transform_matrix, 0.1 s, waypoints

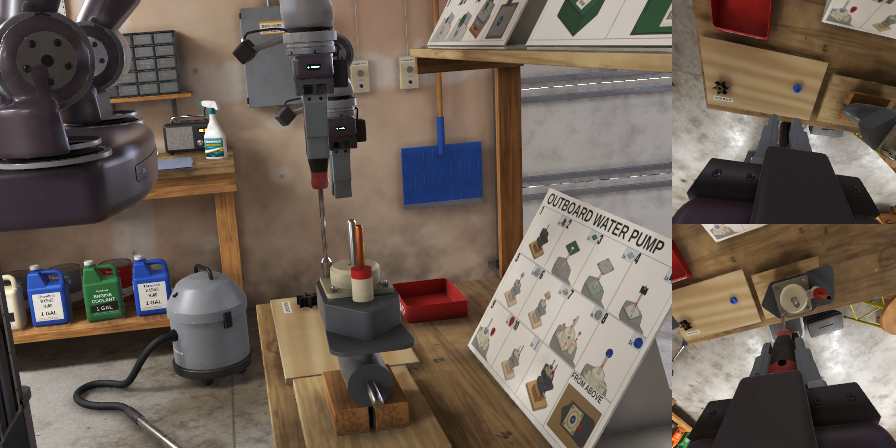R 376 -63 391, -1 -1 -100, -6 -100 1, 31. L 437 184 284, 0 0 -100, 1 -100 0, 19. Base. Camera 267 -1110 533, 12 97 -23, 99 -14 -7
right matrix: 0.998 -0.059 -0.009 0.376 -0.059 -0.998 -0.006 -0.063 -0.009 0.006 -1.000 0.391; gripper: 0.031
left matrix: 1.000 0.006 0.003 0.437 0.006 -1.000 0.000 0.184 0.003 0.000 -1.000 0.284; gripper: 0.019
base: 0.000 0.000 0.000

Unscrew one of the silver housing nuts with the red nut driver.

right matrix: 0.799 0.601 -0.013 0.376 0.601 -0.799 -0.005 -0.062 -0.014 -0.003 -1.000 0.391; gripper: 0.022
left matrix: 1.000 0.006 0.011 0.437 0.006 -1.000 -0.001 0.184 0.011 0.001 -1.000 0.283
base: 0.001 0.000 0.001
